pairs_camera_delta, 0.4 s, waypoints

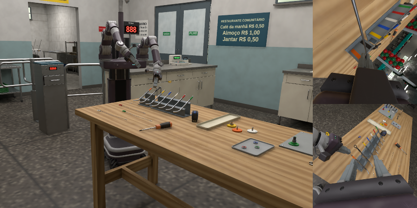R -143 -304 1995, 67 71 -23, -15 -17 -97, 50. L -10 -144 2060, -10 83 -55, 14 -54 -83, 1. Base. Camera 482, 2 -97 -24

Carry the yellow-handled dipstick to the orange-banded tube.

R: position x=+0 y=+0 z=+0 | L: position x=+0 y=+0 z=+0 grip=+43 | base forward=+0 left=+0 turn_left=+0.0
